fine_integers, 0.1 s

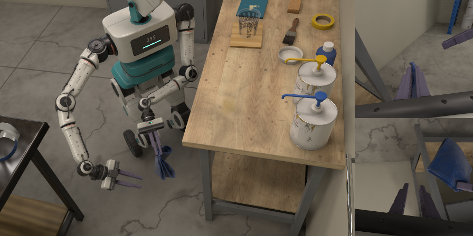R 579 -361 682, 41 71 -58, -72 64 28, 30. L 486 -205 679, 87 -22 -44, -21 -97 8, 9. Camera 1456 -513 2144, -58 26 -77, 51 85 -10
57903,-36069,68236,-7886,21562,7680,2987,48601,-20475,67890,25114,-1981,15529,944

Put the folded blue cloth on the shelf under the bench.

57895,-36072,66159,-7886,21565,7683,2987,48609,-20463,65813,25139,-1936,15537,551
